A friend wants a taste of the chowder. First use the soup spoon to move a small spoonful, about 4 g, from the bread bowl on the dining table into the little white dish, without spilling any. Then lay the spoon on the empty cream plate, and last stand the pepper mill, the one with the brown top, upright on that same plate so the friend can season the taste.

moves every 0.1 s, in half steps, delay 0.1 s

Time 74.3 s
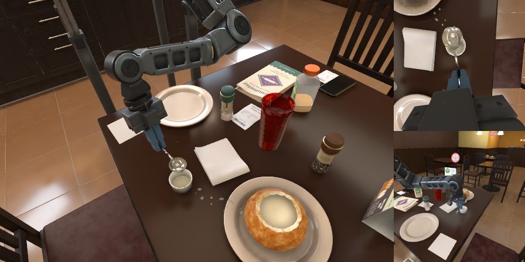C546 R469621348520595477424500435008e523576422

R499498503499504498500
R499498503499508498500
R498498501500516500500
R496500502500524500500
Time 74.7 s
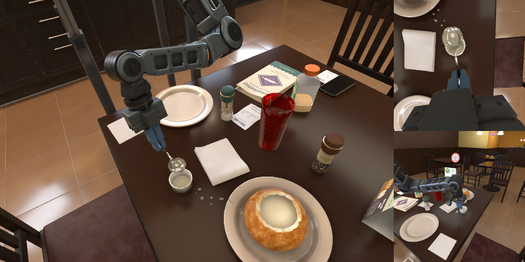C546 R469621349519595476421500439008e518582427

R496502502500532500500
R495502504500538500500
R496502506500540500500
R492502507498538501500
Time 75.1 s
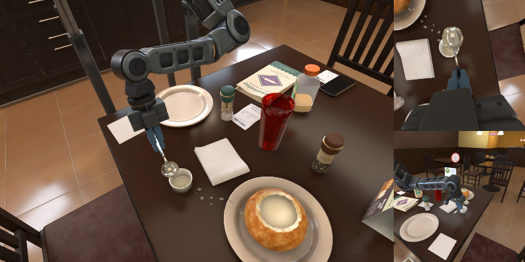C546 R468622349513595472409501460008e523578428

R491502510498538501500
R491502510500540500500e522484513
R492502512500540500500e521486513
R493502514500538500500
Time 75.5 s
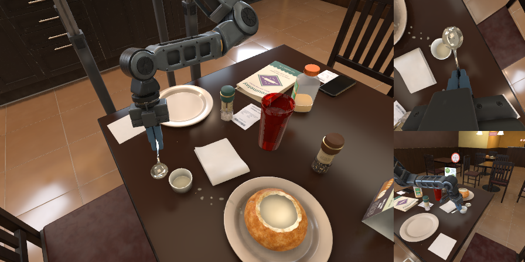C546 R467623351504595469401500487008e529574429

R492502516500538500500
R490502517500540500500
R490502519500540500500
R492502523500538500500
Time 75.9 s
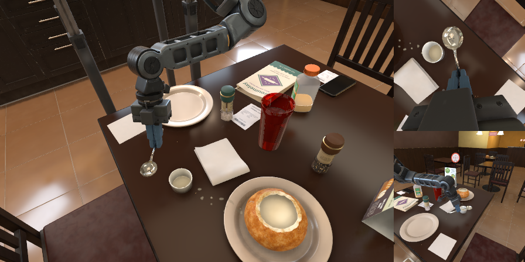C546 R465624354495595470401500516008e535569431

R491502525500538500500
R492502527500540500500
R494504528500540500500
R494504528500538500500
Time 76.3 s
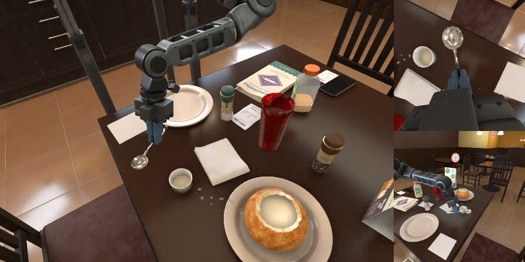C546 R464625359487595472410500543008e540562431

R493502531500538500500e513486516
R494502533500540500500e502508536
R496502534500540500500e495520547
R498502533500538500500e496518543
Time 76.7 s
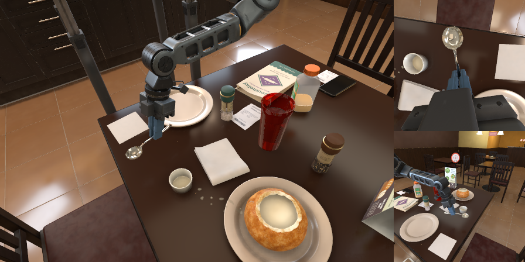C546 R463627366479595477426500567008e543559434

R499502535500538500500e501506534
R498504538500538500500e501506534
R501504539499538498500e497512540
R501504540499538498500e490520545
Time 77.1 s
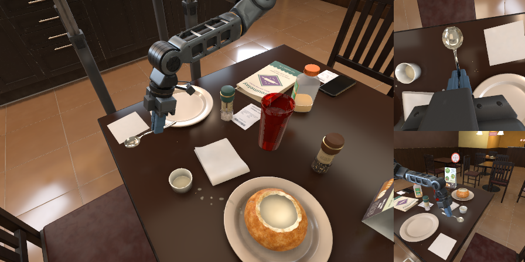C546 R463628373474595484447500585008e543561442

R504502542500540500500e489518548
R505502543500540500500e488518546
R507504543500540500500e486518545
R508504542500538500500e485518543
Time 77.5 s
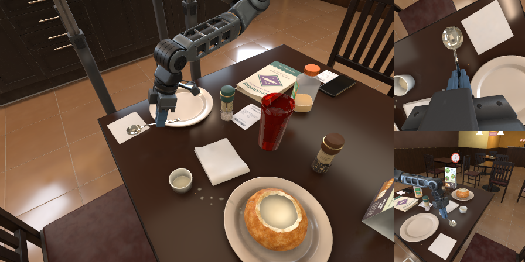C546 R464629382470595492473500596008e541565452

R511502543500538500500e491508536
R512502545499540498500e496502532
R514504544499540498500e492504533
R515504543500538500500e484512539
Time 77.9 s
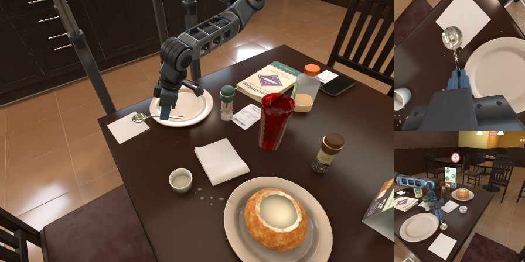C546 R467630391469595500502500600008e539567460

R517504543502538499500e481514542
R518502544502540499500e480512541
R520504544500540500500e488504533
R523504545500540500500e493500531
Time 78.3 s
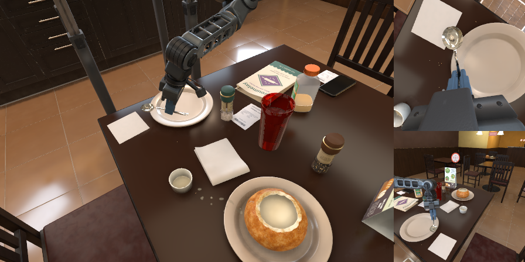C546 R471631400470595510530500596008e535569469

R524504544499538498500e489502532
R524502542499538498500e486504534
R525502541502538499500e492498527
R527502541502540499500e490498528
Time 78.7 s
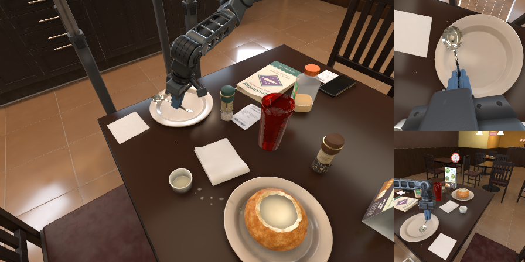C546 R476633409474595517555500583008e533569476

R529504540500540500500e493494526
R528506536500538500500e495494526
R528510532501534497500e494498522
R524518527501528497500e499494513
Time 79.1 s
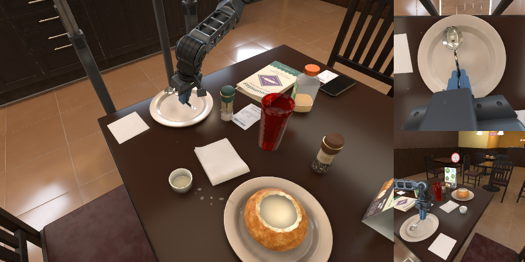C546 R482634417480595524576500565008e532568482

R516526519500520500500e506492504
R509530511500512500500e506494500
R502528506e499502498
R499522503e497504497
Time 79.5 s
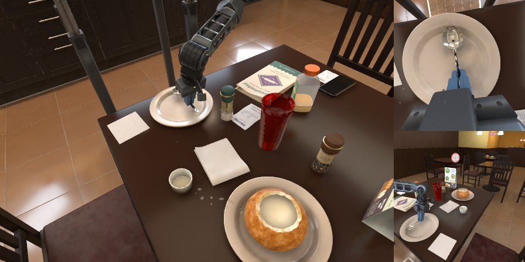C546 R486640420483595527584499554008e532567484

R498514501e497504499
R497506499e497502499
Re497502499
hold
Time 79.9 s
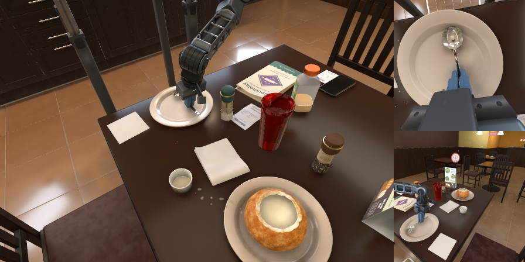C546 R485643421483595527584499554008e532567484

hold
hold
R498504501500500500518
hold
